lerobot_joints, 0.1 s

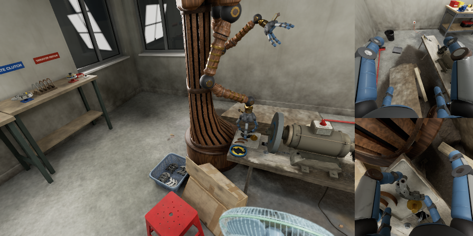R joints -13 -26 2 89 1 -63 32, 264 -220 49, 1 0 -100, 93 -36 1, 88, tips 0 -53 178, 121 0 175, 0 54 178, -121 0 175. L joints 80 31 -74 134 57 -75 128, 642 195 725, 66 -56 -50, -13 -74 66, 195, tips 0 110 179, 110 0 179, 0 -110 179, -110 0 179. Torso joints 417. Base. Camera -227 -1537 1034, -7 85 -52, 99 2 -10
{"right_j1.pos": -13.5, "right_j2.pos": -26.4, "right_j3.pos": 2.2, "right_j4.pos": 89.2, "right_j5.pos": 0.6, "right_j6.pos": -62.9, "right_j7.pos": 32.4, "right_grip.pos": 45, "right_thumb_x.pos": 0.0, "right_thumb_y.pos": -53.4, "right_thumb_z.pos": 178.1, "right_index_x.pos": 121.0, "right_index_y.pos": -0.1, "right_index_z.pos": 175.0, "right_middle_x.pos": -0.2, "right_middle_y.pos": 53.8, "right_middle_z.pos": 178.3, "right_ring_x.pos": -121.5, "right_ring_y.pos": 0.0, "right_ring_z.pos": 174.9, "left_j1.pos": 80.2, "left_j2.pos": 30.7, "left_j3.pos": -74.5, "left_j4.pos": 133.7, "left_j5.pos": 57.1, "left_j6.pos": -75.0, "left_j7.pos": 128.4, "left_grip.pos": 100, "left_thumb_x.pos": 0.0, "left_thumb_y.pos": 109.7, "left_thumb_z.pos": 178.9, "left_index_x.pos": 109.8, "left_index_y.pos": 0.0, "left_index_z.pos": 178.8, "left_middle_x.pos": 0.0, "left_middle_y.pos": -109.8, "left_middle_z.pos": 178.8, "left_ring_x.pos": -109.8, "left_ring_y.pos": 0.0, "left_ring_z.pos": 178.8, "t1.pos": 417.2, "forward.pos": 0.0, "left.pos": 0.0, "turn_left.pos": 0.0}

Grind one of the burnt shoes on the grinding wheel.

{"right_j1.pos": -13.4, "right_j2.pos": -27.2, "right_j3.pos": 2.2, "right_j4.pos": 92.0, "right_j5.pos": 0.5, "right_j6.pos": -64.9, "right_j7.pos": 32.5, "right_grip.pos": 37, "right_thumb_x.pos": 0.0, "right_thumb_y.pos": -25.0, "right_thumb_z.pos": 167.7, "right_index_x.pos": 118.2, "right_index_y.pos": -0.1, "right_index_z.pos": 175.9, "right_middle_x.pos": -0.6, "right_middle_y.pos": 12.8, "right_middle_z.pos": 161.3, "right_ring_x.pos": -119.3, "right_ring_y.pos": 0.0, "right_ring_z.pos": 175.9, "left_j1.pos": 80.1, "left_j2.pos": 30.8, "left_j3.pos": -74.4, "left_j4.pos": 133.7, "left_j5.pos": 57.1, "left_j6.pos": -75.0, "left_j7.pos": 128.5, "left_grip.pos": 100, "left_thumb_x.pos": 0.0, "left_thumb_y.pos": 109.7, "left_thumb_z.pos": 178.9, "left_index_x.pos": 109.8, "left_index_y.pos": 0.0, "left_index_z.pos": 178.8, "left_middle_x.pos": 0.0, "left_middle_y.pos": -109.8, "left_middle_z.pos": 178.8, "left_ring_x.pos": -109.8, "left_ring_y.pos": 0.0, "left_ring_z.pos": 178.8, "t1.pos": 417.1, "forward.pos": 0.0, "left.pos": 0.0, "turn_left.pos": 0.0}
